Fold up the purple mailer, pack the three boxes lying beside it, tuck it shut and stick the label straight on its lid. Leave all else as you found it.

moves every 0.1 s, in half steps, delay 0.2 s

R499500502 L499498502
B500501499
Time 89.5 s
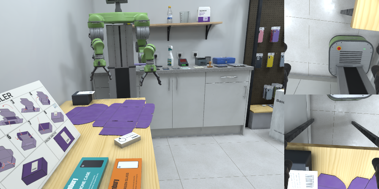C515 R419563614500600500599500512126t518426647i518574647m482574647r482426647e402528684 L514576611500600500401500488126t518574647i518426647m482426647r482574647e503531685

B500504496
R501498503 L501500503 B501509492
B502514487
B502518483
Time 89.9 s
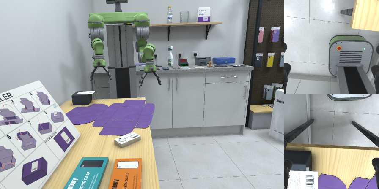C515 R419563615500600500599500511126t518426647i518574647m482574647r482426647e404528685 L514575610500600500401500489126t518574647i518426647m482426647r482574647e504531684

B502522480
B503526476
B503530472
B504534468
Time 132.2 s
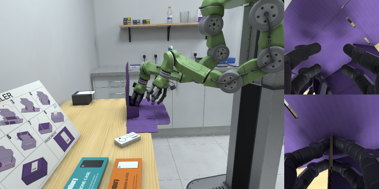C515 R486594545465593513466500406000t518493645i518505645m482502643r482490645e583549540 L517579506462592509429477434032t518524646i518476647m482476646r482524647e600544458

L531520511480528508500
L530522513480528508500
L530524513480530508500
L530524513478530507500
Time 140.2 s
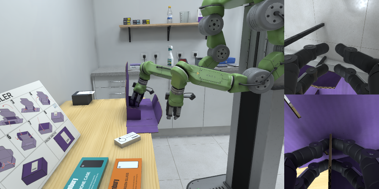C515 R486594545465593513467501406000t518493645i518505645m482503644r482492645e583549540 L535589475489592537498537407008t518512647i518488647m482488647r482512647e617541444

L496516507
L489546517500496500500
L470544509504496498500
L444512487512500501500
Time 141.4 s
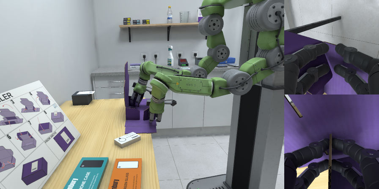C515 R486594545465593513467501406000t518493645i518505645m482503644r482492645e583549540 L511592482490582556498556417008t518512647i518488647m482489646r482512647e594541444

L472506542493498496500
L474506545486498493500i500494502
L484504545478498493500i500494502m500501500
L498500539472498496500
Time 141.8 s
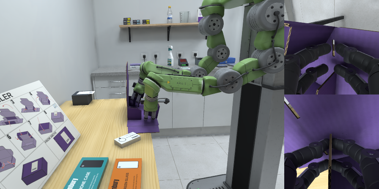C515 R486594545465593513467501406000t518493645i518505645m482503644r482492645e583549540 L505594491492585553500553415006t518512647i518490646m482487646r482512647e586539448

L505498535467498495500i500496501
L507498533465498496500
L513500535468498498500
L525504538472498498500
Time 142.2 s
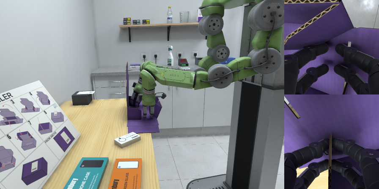C515 R486594545465593513467501406000t518493645i518505645m482503644r482492645e583549540 L506594498495595532503532405009t518512647i518487647m482488646r482512647e582535456

L525506531479500498500
L512502515i500499500
L494484501i500500501
L478452493
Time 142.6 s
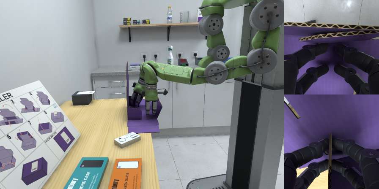C515 R486594545465593513467501405000t518493645i518505645m482503644r482492645e583549540 L510594504496598517504517402010t518512647i518487647m482488646r482512647e582534461

L465422484i500501500
L462408474
Re500502500 L477410473506500502500t500505500i500496499m500495500r500505500e483472489
L509422479520502506500t500510500i500490500m500489501r500511500
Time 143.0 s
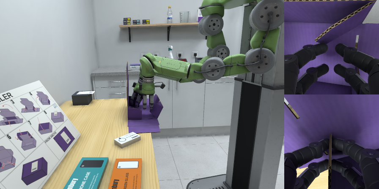C515 R486594545465593513467501405000t518493645i518505645m482503644r482492645e583549540 L504580500496598518503518402009t518512647i518487647m482488646r482512647e577527461

L533452469528504509500t500511500i500490500m500488501r500511500
L540486440529504510500m500492500
L537518419525502509500
L532538413522502507500
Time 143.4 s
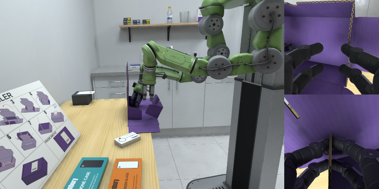C515 R486594545465593513467501405000t518493645i518505645m482503644r482492645e583549540 L508568492490593534500535406030t518523647i518478647m482477647r482522647e586529452

L526550414517502504500
L521554415514502504500
L518554416511502505500
L518556418511502505500
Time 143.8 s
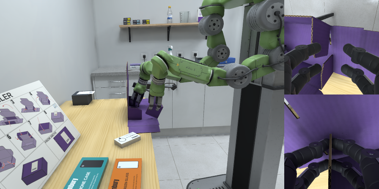C515 R486594545465593513467501406000t518493645i518505645m482503644r482492645e583549540 L514578474486587547497547412032t518524647i518477647m482476647r482524647e598537444

L517558420509500504500
L516560419508500503500
L511546437506500502500
L506522470
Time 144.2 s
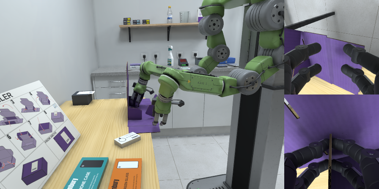C515 R486594545465593513467501406000t518493645i518505645m482503644r482492645e583549540 L517588458484583553495553416032t518524647i518477647m482476647r482524647e602541441

hold
hold
hold
hold
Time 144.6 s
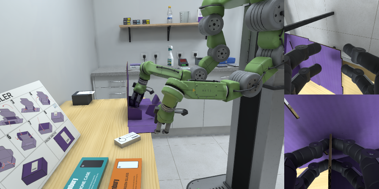C515 R486594545465593513467501406000t518493645i518505645m482503644r482492645e583549540 L518592452483581555494555417032t518524647i518477647m482476647r482524647e603542439

hold
L498500503
hold
hold
hold
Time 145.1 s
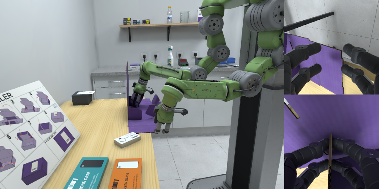C515 R486594545465593513467501406000t518493645i518505645m482503644r482492645e583549540 L518592452483582555494555417032t518524647i518477647m482476647r482524647e603542439

L502532501500498500500
L505560503500496500500
L504548515
L499518526
L499504531
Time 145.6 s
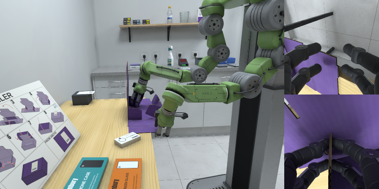C515 R486594545465593513467501406000t518493645i518505645m482503644r482492645e583549540 L519600453483582555496555417032t518524647i518477647m482476647r482524647e604545439

L499500531
L499480519503502499500
L499460504507508500500
L496450499508510503500
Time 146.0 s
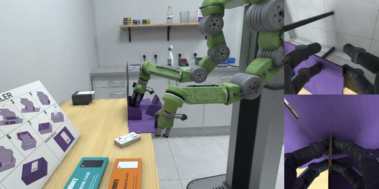C515 R486594545465593513467501406000t518493645i518505645m482503644r482492645e583549540 L519600458482581555496555417032t518524647i518477647m482476646r482524647e605545440

L489450502507512504500
L476456503508514503500
L461460505510512499500
L454458508509510494500
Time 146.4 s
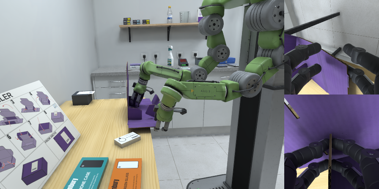C515 R486594545465593513467501406000t518493645i518505645m482503644r482492645e583549540 L518591459484578560489559420032t518524647i518477647m482476647r482524647e603542439

L457452514508506488500r500499499
L467440528511500483500
L479430542514494478500r500498499
L488430554515488481500
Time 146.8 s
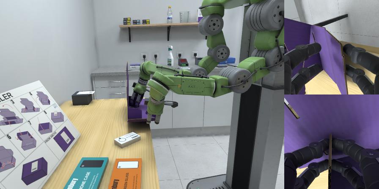C515 R486594545465593513467501406000t518493645i518505645m482503644r482492645e583549540 L510581461492575566486565425032t518524647i518477647m482476647r482525647e590537437

L489436563514484486500r500497499
L492450569517488492500
L491458571519494496500
L493470572520498499500t500499499r500497500
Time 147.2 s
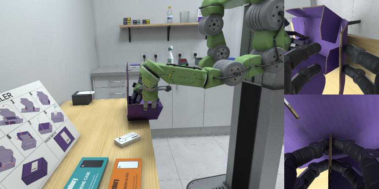C515 R486594545465593513467501406000t518493645i518505645m482503644r482492645e583549540 L506565473496567574503574433032t518525647i518477647m482476647r482525646e585530439

L493480575521498502500
L494492573519500503500
L495504569518500502500t500497500i500502500m500503500r500499500
L497518555514500500500t500494499i500511497m500510498r500490498
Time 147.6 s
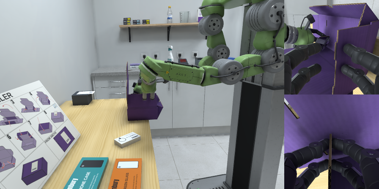C515 R486594545465593513467501406000t518493645i518505645m482503644r482492645e583549540 L505559489494556583504583445031t518524646i518477647m482476647r482524646e585531442

L499528538512500501500t500483495i500526490m500524491r500475491
L499534512504500501500t500473488i500539479m500537480r500461480
L499534490497500501500t500469483i500540473m500540473r500459473
L499530483484498499500t500510505i500485507m500487506r500513506
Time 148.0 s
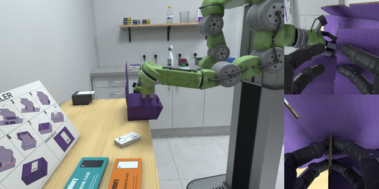C515 R486594545465593513467501406000t518493645i518505645m482503644r482492645e583549540 L505563499495548588503588453002t518512643i518493642m482492642r482509642e585534444

L501524484472498498500t500513505i500482507m500485506r500515506
L501516491465500498500
L501512498463500497500t500510504i500491503m500492503r500508503
L500508500468500498500t500512503i500494501m500494501r500509502
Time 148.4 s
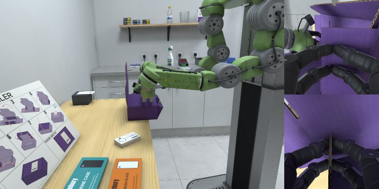C515 R486594545465593513467501406000t518493645i518505645m482503644r482492645e583549540 L505568495494559581504581441010t518512644i518486645m482485645r482514645e585533444

L500508500475500498500t500512503r500509502
L498508499484500499500t500514502i500494500m500494500r500511501
L499508497488500499500t500508501m500497500r500503500
L499508497491500499500t501509499i500492500m500495500r500504499
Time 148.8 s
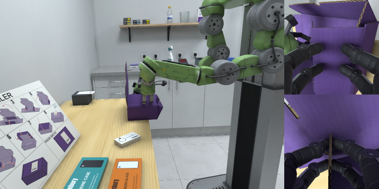C515 R486594545465593513467501406000t518493645i518505645m482503644r482492645e583549540 L505570494495574567505567426030t518524647i518478646m482478646r482523647e584531447

L499508497494500498500t500501499m500495500
L501508498496500499500t500500499i500492500m500492500r500504500
L500510500t500500499i500491500m500491500r500505500
L499510502t500502500i500491500m500491500r500505500
